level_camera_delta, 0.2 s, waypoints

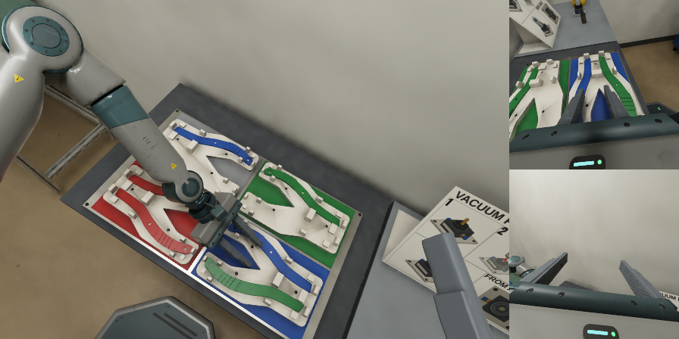R 249 235 49, 0 7 100, 97 24 -2, 128. L 87 748 155, 66 65 -39, -51 0 -86, 48. Base. Camera 803, 11 88 47, 99 -13 0

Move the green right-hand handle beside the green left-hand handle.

R500500500500500500500 L467504444499494498500 B500500500
